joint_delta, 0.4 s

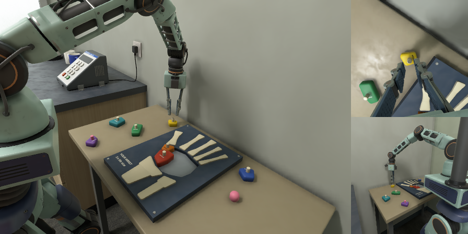R joints -5 61 34 77 -36 54 -13, 570 255 81, -1 0 -100, 87 -50 -1, 24. Torso joints 401. Base. Camera 152 -527 516, 43 77 -47, 89 -46 5

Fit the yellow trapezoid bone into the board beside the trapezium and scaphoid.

R497510494500496488503503 B500500500
